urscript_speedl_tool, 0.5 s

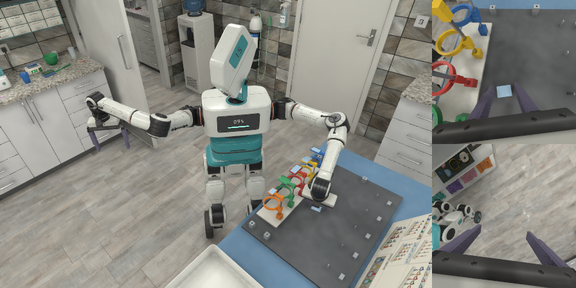R -530 844 1016, 0 100 0, -100 0 -8, 128. L 412 1050 797, 22 91 36, 86 0 -52, 55. Base. Camera 1079, -3 64 77, 100 5 0

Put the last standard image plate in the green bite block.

speedl(in_tool([0.000, 0.000, 0.000, 0.00, 0.00, 0.00]), a=5) # right
rq_move(0) # right
speedl(in_tool([-0.001, 0.000, 0.001, 0.00, 0.00, 0.00]), a=5) # left
rq_move(225) # left
set_base([0.000, 0.000, 0.000])
